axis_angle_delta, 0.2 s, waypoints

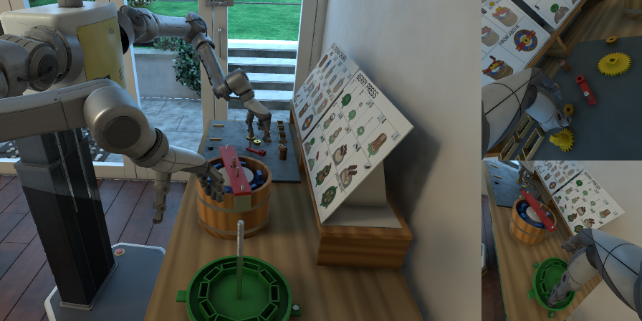R 461 -408 1056, 0 0 -100, 68 73 0, 104, tips 9 -10 133, 25 112 135, 6 113 135, -11 113 131. L 537 335 853, 0 0 -100, -92 40 0, 24, tips 14 -23 134, 17 -79 135, 7 -47 80, -10 -44 72. Base. Camera 637 -931 1463, -11 86 -50, 99 14 2

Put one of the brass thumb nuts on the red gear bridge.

right position: 0.0 0.0 0.0; thumb: 0.0 0.0 0.0; index: 0.0 0.0 0.0; middle: 0.0 0.0 0.0; ring: 0.0 0.0 0.0
left position: 0.0 0.1 -1.5; rotation: 0.38 -0.83 0.40 0.1; gripper: 2.4; thumb: 0.0 0.0 0.0; index: 0.0 0.0 0.0; middle: 0.0 0.0 0.0; ring: 0.0 0.0 0.0
base: 0.0 0.0 0.0
